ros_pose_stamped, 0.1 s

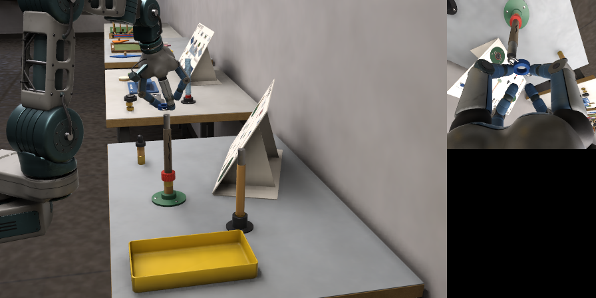R 520 146 289, 32 23 -92, 11 95 28, 37, tips 0 -33 157, 33 0 157, 0 23 153, -23 0 153. Base. Camera 107 -1155 642, 38 86 -35, 91 -40 1
pose: {position: {x: 0.5195, y: 0.1460, z: 0.2893}, orientation: {x: 0.077, y: 0.977, z: 0.130, w: 0.151}}
gripper: {position: 0.0367}
thumb: {thumb_x: 0.0000, thumb_y: -0.0330, thumb_z: 0.1567}
index: {index_x: 0.0331, index_y: 0.0000, index_z: 0.1568}
middle: {middle_x: 0.0000, middle_y: 0.0227, middle_z: 0.1534}
ring: {ring_x: -0.0226, ring_y: 0.0000, ring_z: 0.1535}
base: {forward: 0.0000, left: 0.0000, turn_left: 0.000}

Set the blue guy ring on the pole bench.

pose: {position: {x: 0.5191, y: 0.1929, z: 0.2765}, orientation: {x: 0.084, y: 0.976, z: 0.129, w: 0.152}}
gripper: {position: 0.0220}
thumb: {thumb_x: 0.0000, thumb_y: -0.0270, thumb_z: 0.1545}
index: {index_x: 0.0226, index_y: 0.0000, index_z: 0.1533}
middle: {middle_x: 0.0000, middle_y: 0.0221, middle_z: 0.1528}
ring: {ring_x: -0.0220, ring_y: 0.0000, ring_z: 0.1529}
base: {forward: -0.0002, left: 0.0000, turn_left: 0.001}
